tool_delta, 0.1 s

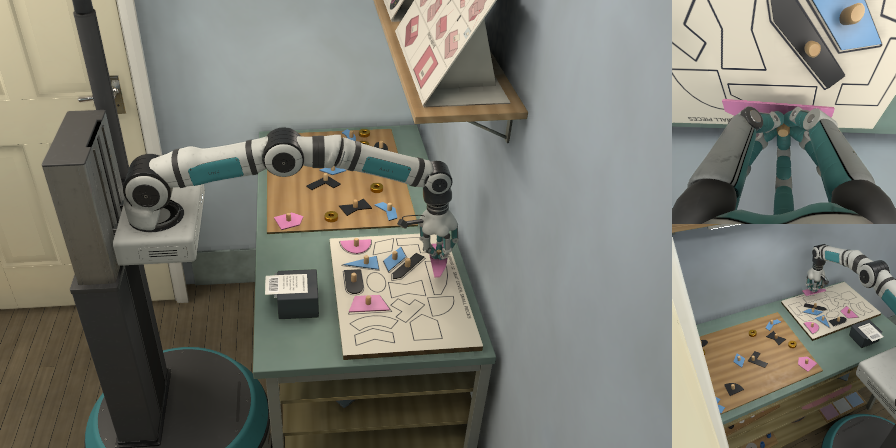R 279 1259 1538, 9 100 -1, 74 -6 67, 10, tips 0 -13 146, 11 -4 146, 7 11 146, -9 11 146, -14 -4 147. Base. Camera 1353, 0 60 80, 100 1 0

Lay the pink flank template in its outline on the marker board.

R500500500500500500490t500513493i482506488m490485489r510485489l519506488 B500483499
